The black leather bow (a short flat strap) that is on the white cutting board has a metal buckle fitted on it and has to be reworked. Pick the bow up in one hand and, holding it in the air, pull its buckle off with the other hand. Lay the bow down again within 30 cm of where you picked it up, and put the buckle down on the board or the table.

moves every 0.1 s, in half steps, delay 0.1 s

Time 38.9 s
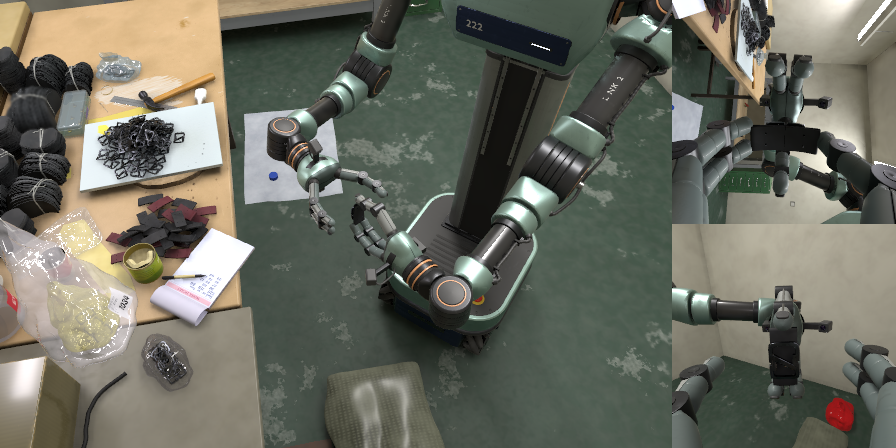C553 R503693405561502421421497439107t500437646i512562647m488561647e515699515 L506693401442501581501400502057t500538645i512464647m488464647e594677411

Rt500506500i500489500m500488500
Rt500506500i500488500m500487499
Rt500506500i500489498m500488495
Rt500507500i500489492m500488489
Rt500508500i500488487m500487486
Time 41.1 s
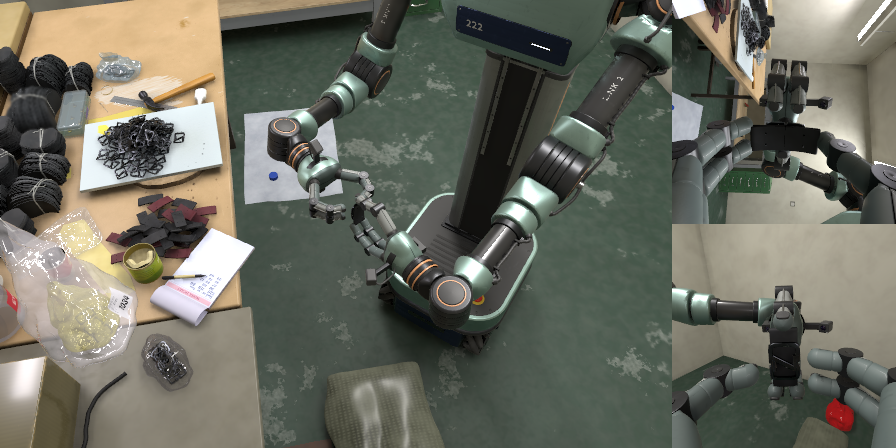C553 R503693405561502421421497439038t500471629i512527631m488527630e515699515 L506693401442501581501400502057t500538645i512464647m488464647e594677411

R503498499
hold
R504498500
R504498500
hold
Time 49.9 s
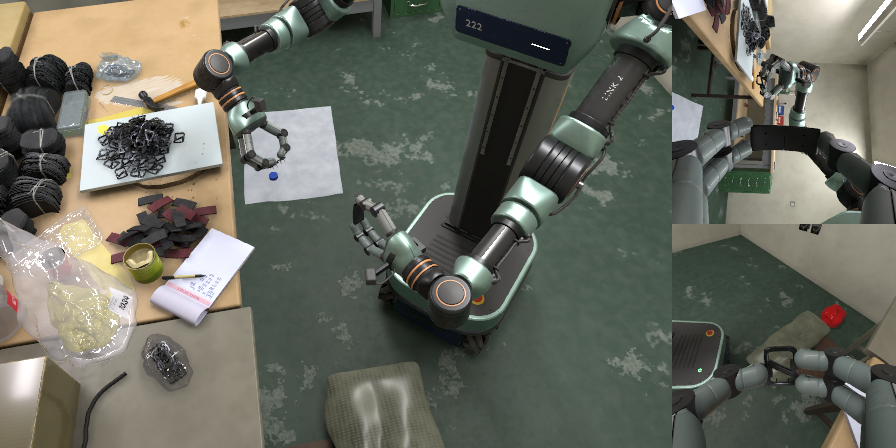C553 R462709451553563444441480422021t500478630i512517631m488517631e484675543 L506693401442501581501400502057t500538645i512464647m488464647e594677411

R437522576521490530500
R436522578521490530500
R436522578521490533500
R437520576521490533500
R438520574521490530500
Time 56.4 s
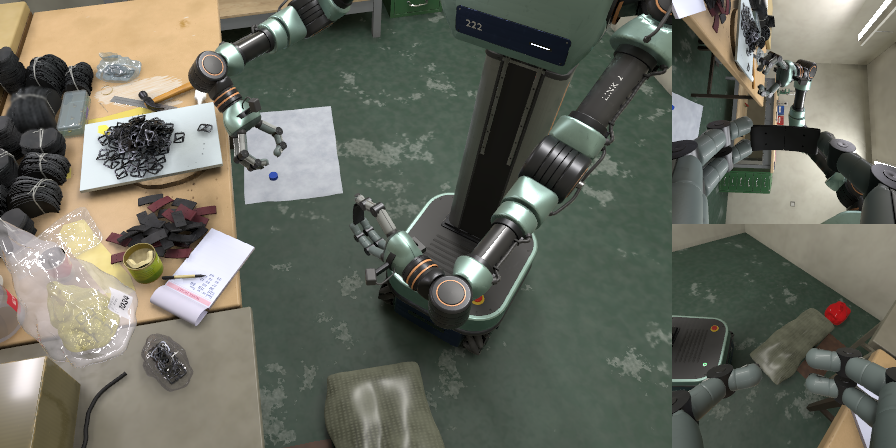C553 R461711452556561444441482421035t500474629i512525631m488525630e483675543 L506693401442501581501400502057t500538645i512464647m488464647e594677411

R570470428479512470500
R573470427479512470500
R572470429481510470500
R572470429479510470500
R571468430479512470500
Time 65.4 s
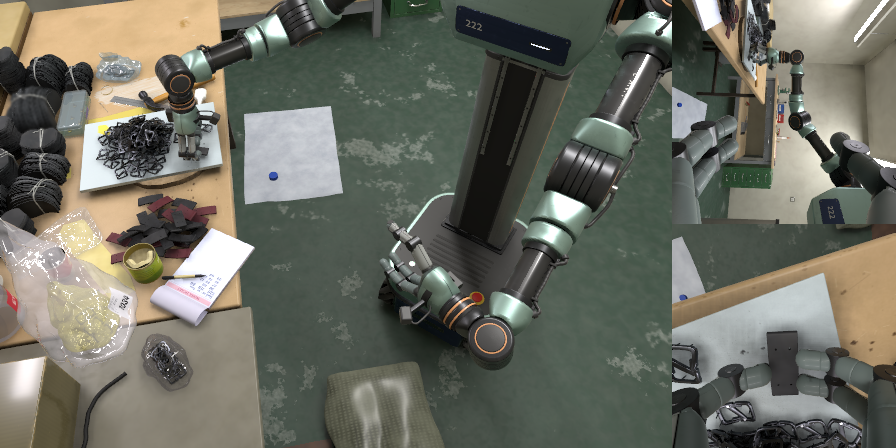C553 R403740493496600500494500400019t500482629i512517630m488517630e477672529 L519694382442501581501400502084t500551646i512450647m488450647e597665396

hold
hold
R504498502
L504496504
hold
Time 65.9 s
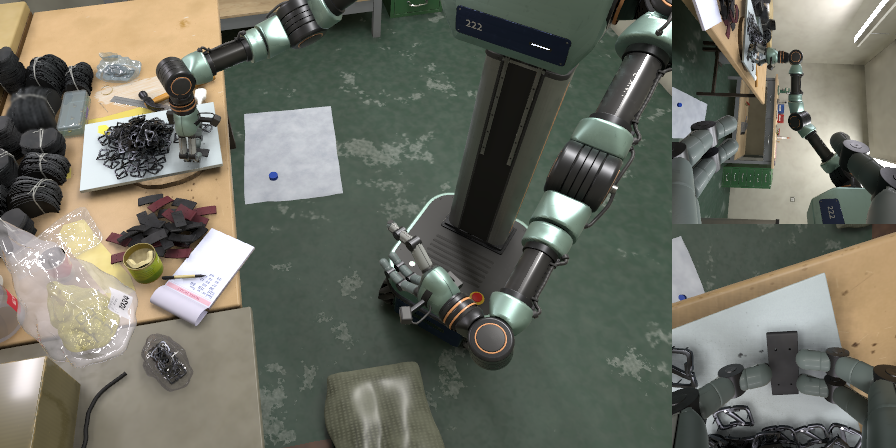C553 R404741493495600500493500400019t500482629i512518630m488517630e477672528 L519694382442501581501400502084t500551646i512450647m488450647e597665396

hold
hold
Rt500505497i500497499m500497499
Rt500502499i500499500m500499500
Rt500499500i500501500m500501500
Rt500497500i500502500m500502500
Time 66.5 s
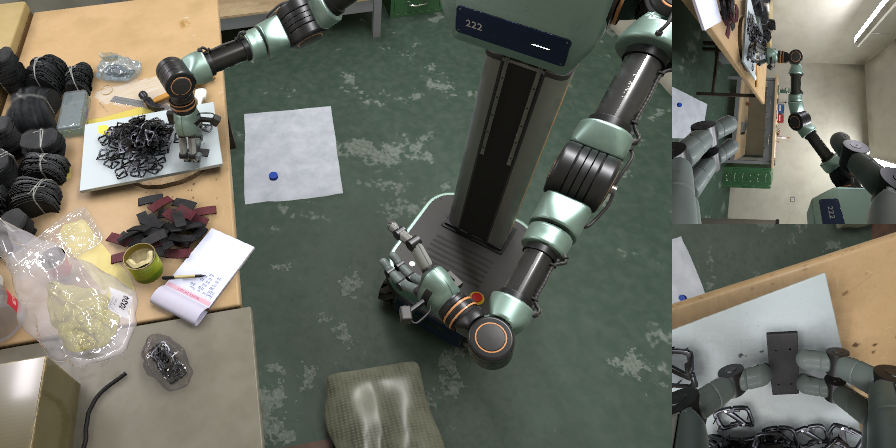C553 R404741493496600500493500400019t500482629i512518630m488518631e477672528 L519694382442501581501400502084t500551646i512450647m488450647e598666396

Rt500496500i500504500m500504500
Rt500492500i500508500m500508500
Rt500488501i500511500m500511500
Ri500509500m500509500
Rt500494501m500506500
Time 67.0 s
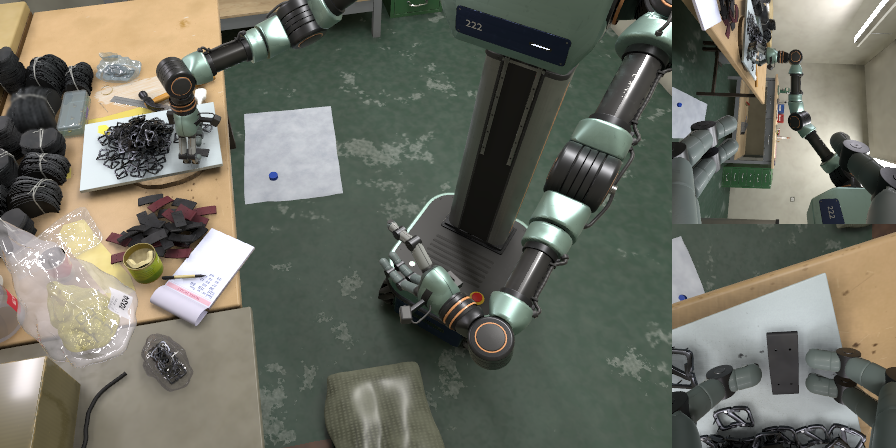C553 R404741493495600500493500400035t500473629i512525630m488525631e477672528 L519694382442501581501400502084t500551646i512450647m488450647e598666396

hold
hold
Rt500500499
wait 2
R502494501
R502488501
R504478500
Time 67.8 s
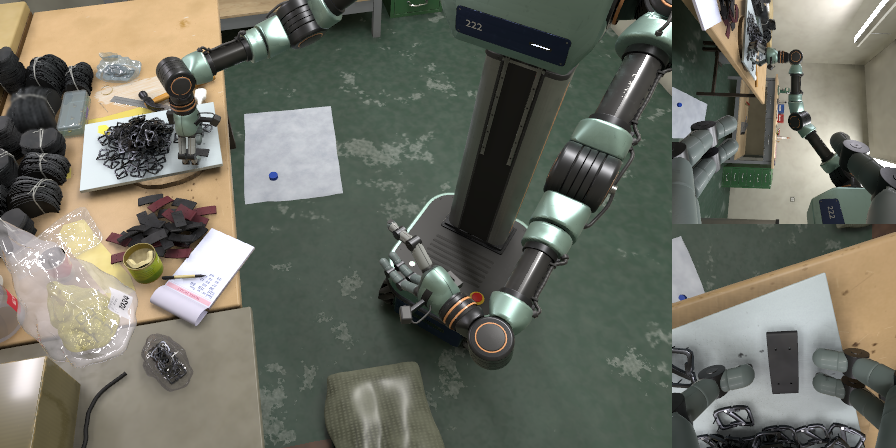C553 R403740493495600500493500400046t500468629i512530630m488531631e477672528 L519694382442501581501400502084t500551646i512450647m488450647e598666396

R506464501
R507450499
R513430497
R518422496
R523428494
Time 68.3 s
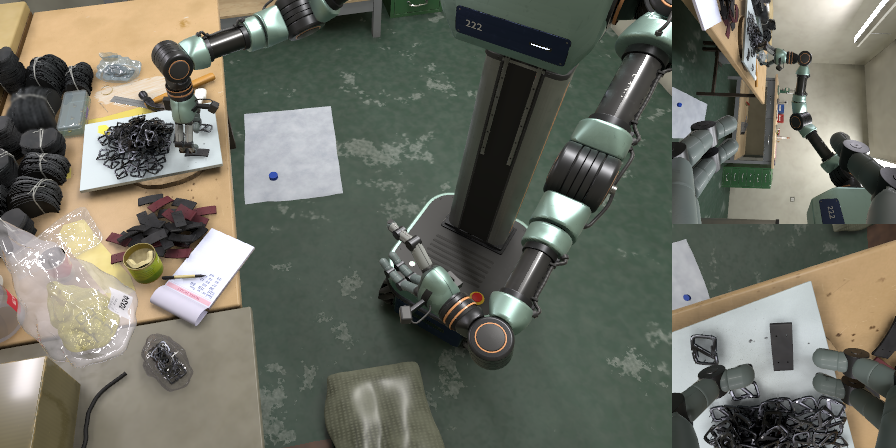C553 R405728492495600500493500400046t500468629i512530630m488531631e476670533 L519694382442501581501400502084t500551646i512450647m488450647e598666396

R527440491
R525456490
R520470492
R513484496
hold
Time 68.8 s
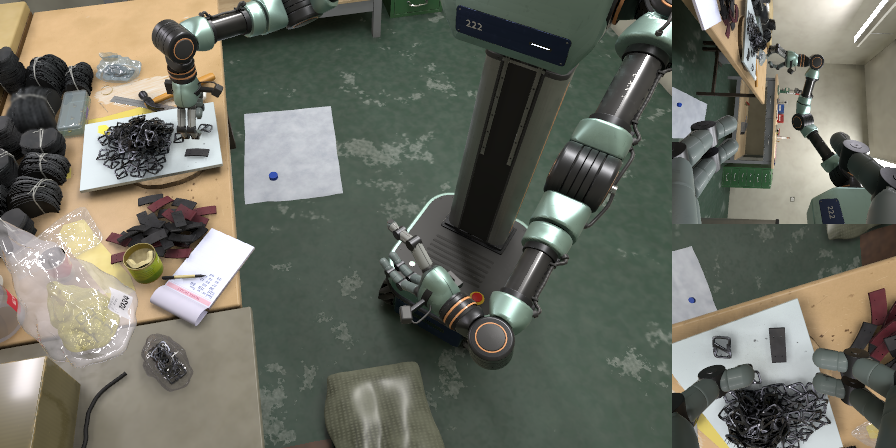C553 R410716490495600500494500400046t500468629i512530630m488531631e475667539 L519694382442501581501400502084t500551646i512450647m488450647e598666396

hold
hold
hold
hold
hold
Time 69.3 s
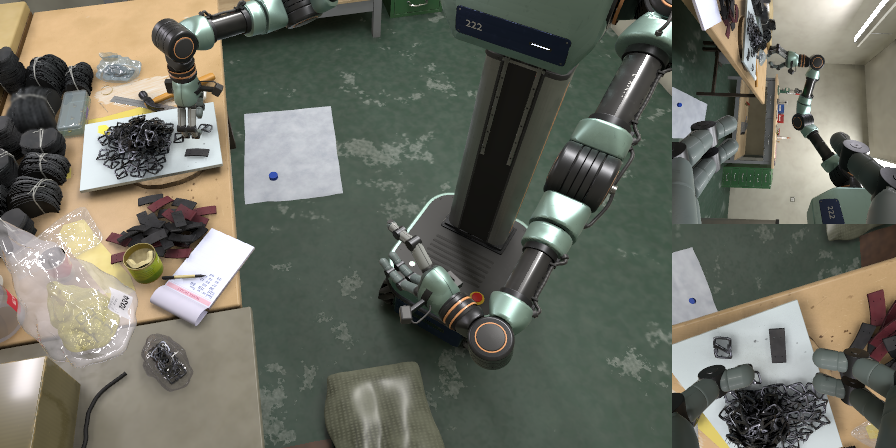C553 R410716490495600500493500400046t500468629i512530630m488531631e475666539 L519694382442501581501400502084t500551646i512450647m488450647e597666396

hold
hold
hold
hold
hold
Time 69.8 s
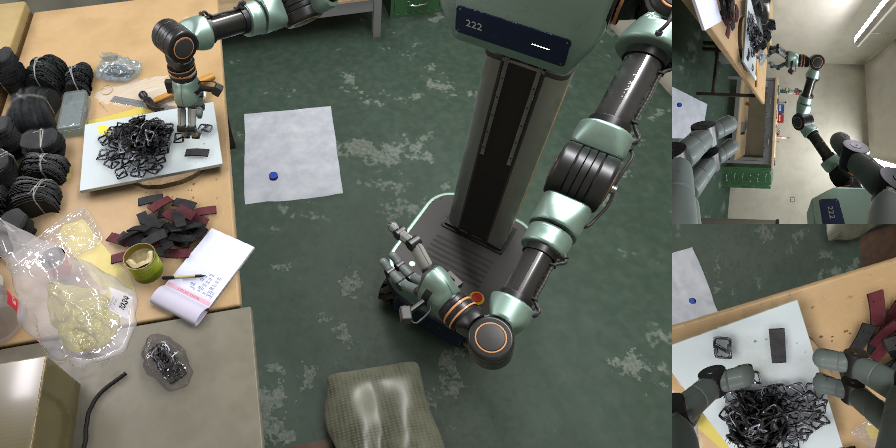C553 R410716490495600500493500400046t500468629i512530630m488531631e475666539 L519694382442501581501400502084t500551646i512450647m488450647e598666396

done
